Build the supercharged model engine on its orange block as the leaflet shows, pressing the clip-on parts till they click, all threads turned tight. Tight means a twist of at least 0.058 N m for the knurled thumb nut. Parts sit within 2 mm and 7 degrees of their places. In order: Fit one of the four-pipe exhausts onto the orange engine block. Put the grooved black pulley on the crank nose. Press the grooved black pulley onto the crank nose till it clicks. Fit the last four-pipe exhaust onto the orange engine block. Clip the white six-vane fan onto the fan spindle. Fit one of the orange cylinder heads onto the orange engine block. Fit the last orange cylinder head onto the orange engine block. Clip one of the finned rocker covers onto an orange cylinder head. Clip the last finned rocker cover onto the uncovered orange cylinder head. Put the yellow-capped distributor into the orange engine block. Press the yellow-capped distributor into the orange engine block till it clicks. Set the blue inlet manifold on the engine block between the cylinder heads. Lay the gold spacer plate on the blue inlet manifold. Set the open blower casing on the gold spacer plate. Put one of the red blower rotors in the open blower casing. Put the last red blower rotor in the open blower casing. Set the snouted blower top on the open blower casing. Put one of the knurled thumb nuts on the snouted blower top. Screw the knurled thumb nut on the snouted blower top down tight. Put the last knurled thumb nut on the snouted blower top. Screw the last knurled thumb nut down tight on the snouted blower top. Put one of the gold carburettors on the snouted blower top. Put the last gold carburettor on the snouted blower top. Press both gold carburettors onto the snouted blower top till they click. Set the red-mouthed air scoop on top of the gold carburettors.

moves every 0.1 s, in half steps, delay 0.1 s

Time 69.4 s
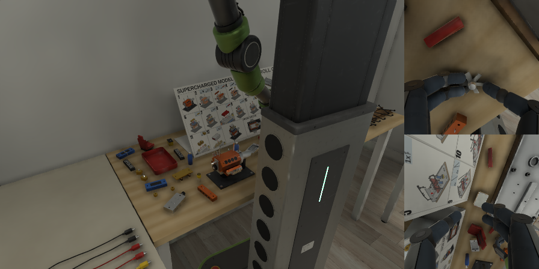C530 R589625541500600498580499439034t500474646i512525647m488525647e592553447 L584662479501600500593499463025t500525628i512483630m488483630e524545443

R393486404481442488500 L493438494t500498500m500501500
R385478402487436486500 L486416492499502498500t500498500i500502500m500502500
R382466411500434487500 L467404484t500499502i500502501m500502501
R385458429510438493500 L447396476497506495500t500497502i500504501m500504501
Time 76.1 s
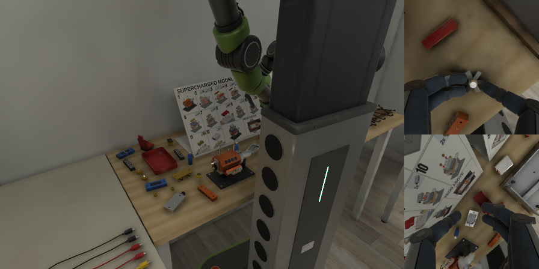C530 R559618520505600502597496475034t500474646i512525647m488525647e605549435 L584660479500600500590500457021t500523629i512485630m488484630e523545443

L499472498t500496499m500503499
L499472498
L498478499i500503499
Lt500496498m500504498
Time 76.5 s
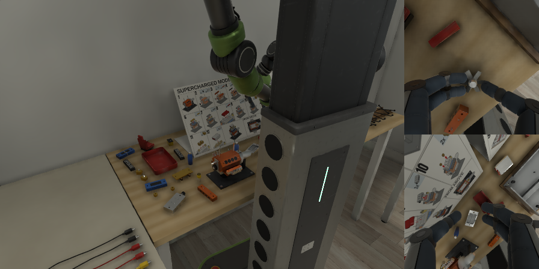C530 R559618520505600502597496475034t500474646i512525647m488525647e605549435 L584656479500600500590500457021t500523629i512485630m488484630e519547439

hold
L499498498
Lt500495498
hold
L496500501
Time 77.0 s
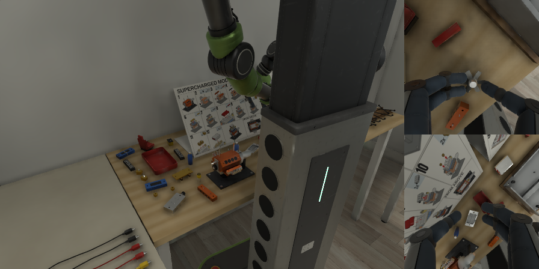C530 R559618520505600502597496475034t500474646i512525647m488525647e605549435 L584655479500600500590500457021t500523629i512485630m488485630e518548438

L474500517505504497500
L449498537510512493500i500504499
L425478551517522478500m500505498
L410450553523532463500t500494497
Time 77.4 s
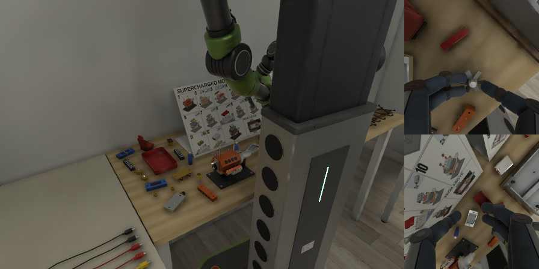C530 R559618520505600502597496475034t500474646i512525647m488525647e605549435 L580654482502600503589499454021t500523629i512485630m488485630e516548437

L403416540531538453500
L403390526540542449500
L400374513548542451500
L396366505554540458500
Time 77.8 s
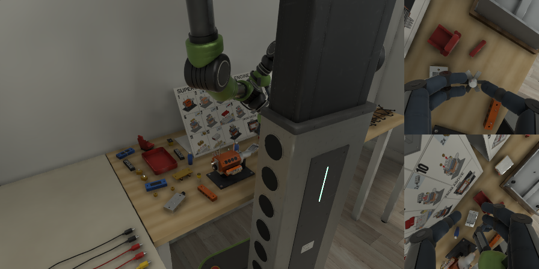C530 R558619520505600502597496475034t500474646i512525647m488525647e605549435 L566642489527595515577488437021t500523629i512485631m488485630e502553426

L385370502560538467500
L374380503563534477500
L360400503566532488500
L348422501566528496500
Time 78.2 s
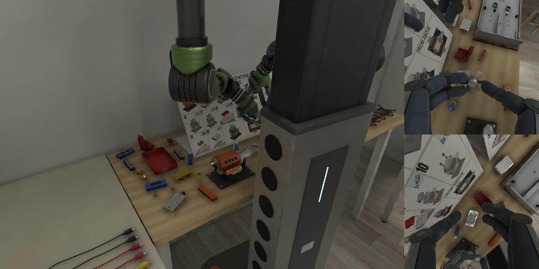C530 R558618520505600502597496475034t500474646i512525647m488525647e605549435 L549623491549580535561498420021t500523629i512485631m488485630e492554407

L338452496563526506500
L334480491557522512500
L332512482549520518500
L335536473540520520500
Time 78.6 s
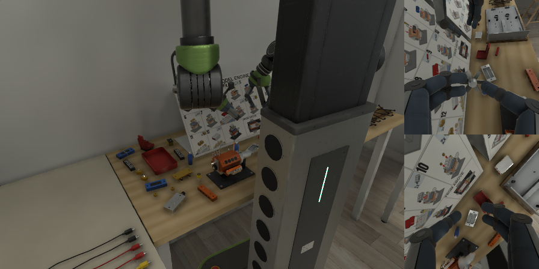C530 R558618520505600502597496475034t500474646i512525647m488525647e605549435 L524615491554566552549526417021t500523629i512485631m488485630e496552395

L343560460530518519500
L351574448520518516500
L363586433513518512500
L374594417508520507500
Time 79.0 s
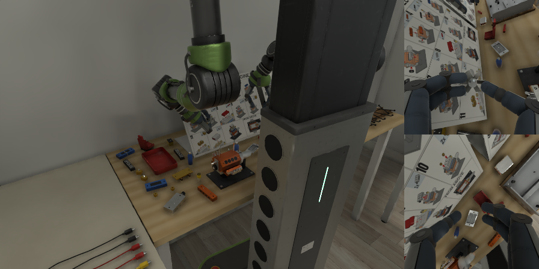C530 R558618520505600502597496475034t500474646i512525647m488525647e605549435 L500623486554562557538543418021t500523629i512485631m488485630e504552397

L389598401506522500500
L404598386507522492500
L427590372508522481500
L449580362510522472500
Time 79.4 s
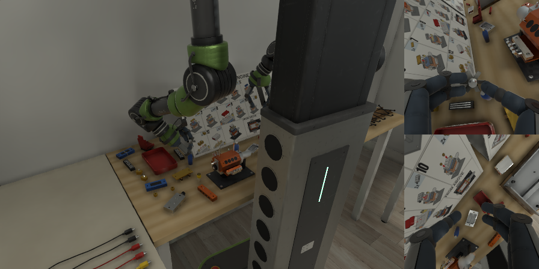C530 R558618520505600502597496475034t500474646i512525647m488525647e605549435 L483638471561558554529547417021t500523629i512485631m488485630e503553407

L478558360515522463500
L506536366522520454500
L538508378528518448500
L566484396533512443500
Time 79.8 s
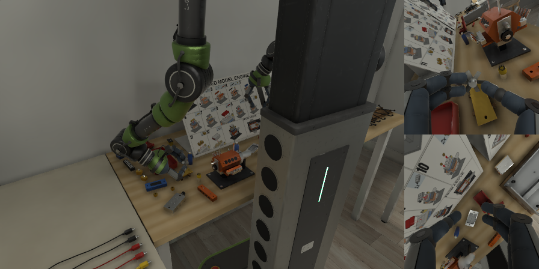C530 R558618520505600502597496475034t500474646i512525647m488525647e605549435 L480646450576539552530549418021t500523629i512485631m488485630e490554416

L591468425531508444500
L603462453525504451500
L597470483516502465500
L581480501509502478500
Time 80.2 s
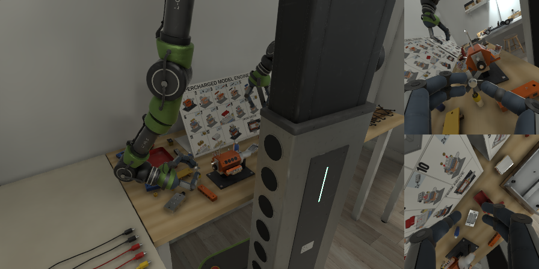C530 R558618520505600502597496475034t500474646i512525647m488525647e605549435 L493642439585507552542551425021t500523629i512485631m488485630e478552417

L554490508
hold
hold
hold
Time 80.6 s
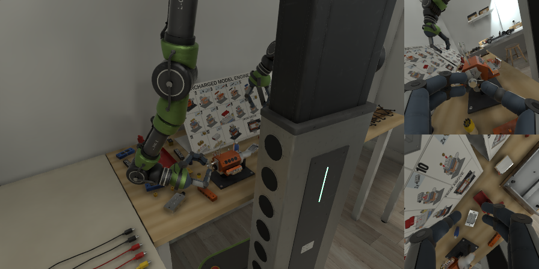C530 R558618520505600502597496475034t500474646i512525647m488525647e605549435 L501640440586500552545550426021t500523629i512485631m488485630e481553417

hold
L506500502502502499500
L511498505504506499500
L512498508
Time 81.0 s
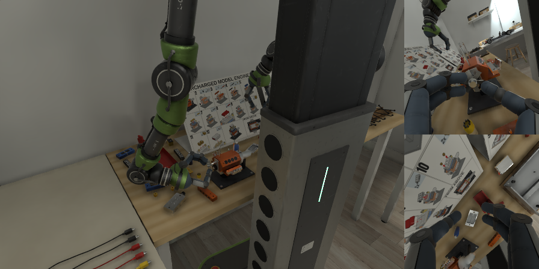C530 R558618520505600502597496475034t500474646i512525647m488525647e605549435 L501640440586499552545550426021t500523629i512485631m488485630e481553417

L510498507504504499500
hold
L503500503
hold
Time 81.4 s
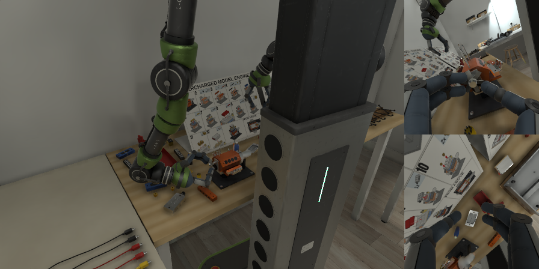C530 R558618520505600502597496475034t500474646i512525647m488525647e605549435 L503640441587498550544551426021t500523629i512485631m488485630e480553418

L502502501
L504502499
L505502497
L505500497
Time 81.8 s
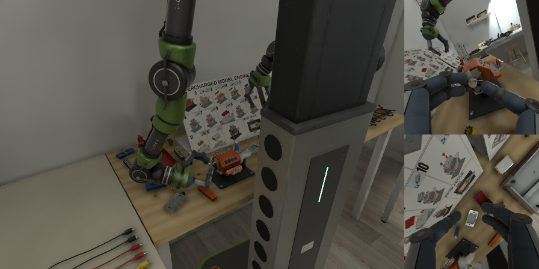C530 R558618520505600502597496475034t500474646i512525647m488525647e605549435 L503640441587498550544551426021t500523629i512485631m488485630e479553418

L505498497
L506498502
L507498504
hold
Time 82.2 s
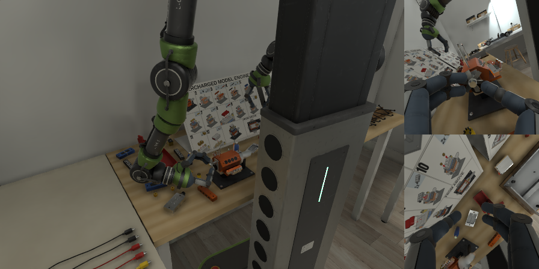C530 R558618520505600502597496475034t500474646i512525647m488525647e605549435 L504640441587498550544551426021t500523629i512485631m488485630e480553418

hold
hold
hold
L508500502
L513500506
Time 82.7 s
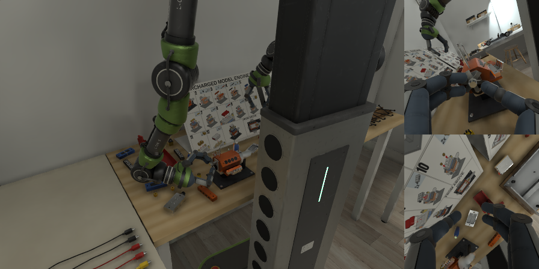C530 R558618520505600502597496475034t500474646i512525647m488525647e605549435 L504640442587498550544551426021t500523629i512485631m488485630e481553418

L518500509
L520500510
L520500510t500495498i500502499m500503499
L520500510t500496499i500501500m500502500
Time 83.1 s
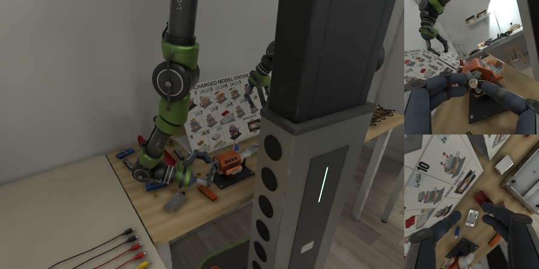C530 R558618519505600502597496475034t500474646i512525647m488525647e605549435 L505640442587498549543552426021t500523629i512486629m488485630e482553418

hold
L519500508
L512500503
L506500500
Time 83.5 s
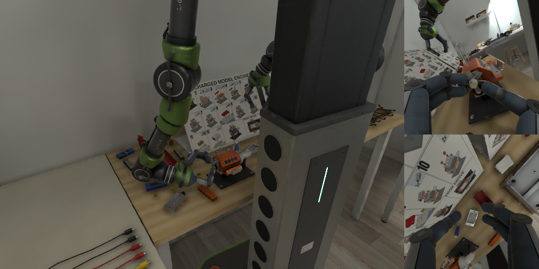C530 R558618519505600502597496475034t500474646i512525647m488525647e605549435 L505640442587498549543552426021t500524628i512486629m488485629e483553418

L499500496
L493498494
L493498494
hold
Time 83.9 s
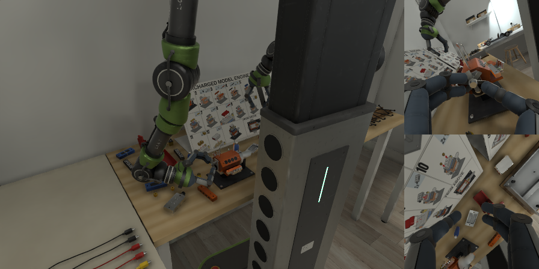C530 R558618520505600502597496475034t500474646i512525647m488525647e605549435 L505640442587498550544551426021t500523629i512485630m488485631e482553418

hold
Lt500496499i500503499m500504498
hold
Lt500494498i500504498m500505497
